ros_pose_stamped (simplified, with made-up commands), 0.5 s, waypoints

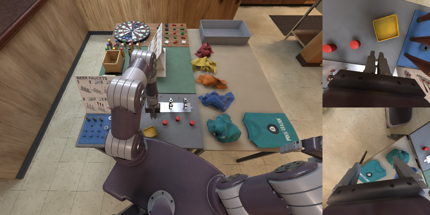R 324 -433 360, 0 0 -100, 0 100 0, 94. L 343 246 95, -15 -6 -99, -41 91 0, 12. Base. Head 25 60. Camera 4 27 921, 45 21 -87, 42 -91 0
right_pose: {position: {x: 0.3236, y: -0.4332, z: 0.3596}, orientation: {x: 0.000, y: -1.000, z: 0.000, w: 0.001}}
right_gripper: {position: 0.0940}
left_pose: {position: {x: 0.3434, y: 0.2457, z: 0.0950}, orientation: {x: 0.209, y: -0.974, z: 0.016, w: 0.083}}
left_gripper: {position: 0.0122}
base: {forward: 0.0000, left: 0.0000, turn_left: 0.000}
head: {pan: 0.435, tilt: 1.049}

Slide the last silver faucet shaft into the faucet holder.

right_pose: {position: {x: 0.3229, y: -0.4330, z: 0.3598}, orientation: {x: 0.000, y: -1.000, z: 0.000, w: 0.000}}
left_pose: {position: {x: 0.3501, y: 0.2323, z: 0.0791}, orientation: {x: 0.209, y: -0.975, z: 0.018, w: 0.079}}
left_gripper: {position: 0.0092}
base: {forward: -0.0001, left: -0.0001, turn_left: 0.000}
